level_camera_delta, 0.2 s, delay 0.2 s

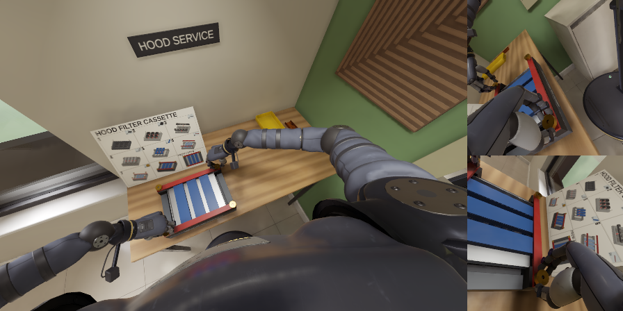R -78 660 353, 0 100 0, -100 0 5, 20, tips 14 30 124, 24 65 125, 6 64 125, -10 42 57, -22 42 51. L -261 658 66, -1 100 0, -92 -1 -39, 19, tips 15 -30 124, 25 -66 126, 6 -63 125, -10 -41 57, -21 -41 52. Base. Head -18 58. Camera 745, 0 85 53, 100 0 0

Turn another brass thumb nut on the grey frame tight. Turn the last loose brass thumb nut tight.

R498500499500574500485t501510497i498494499m500495498r500501499l500500500 L501500498499575499485t501492498i498510497m500505498r499500500l500499499 B500500500 E499500
